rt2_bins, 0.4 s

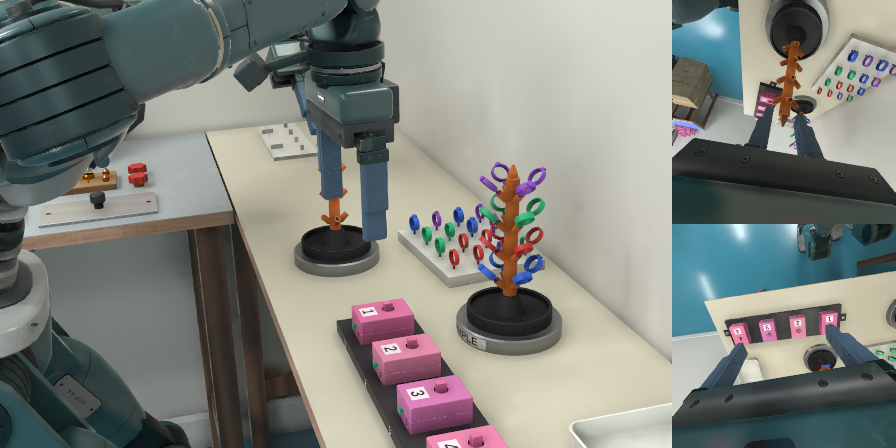R 315 -362 227, 0 0 -100, 0 100 0, 110. L 412 17 202, 4 -64 -76, 100 5 1, 30. Base. Camera 73 -1092 515, 27 89 -37, 95 -31 -5

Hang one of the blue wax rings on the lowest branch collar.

0 128 128 128 128 128 128 0 135 151 152 132 129 127 208 128 128 128
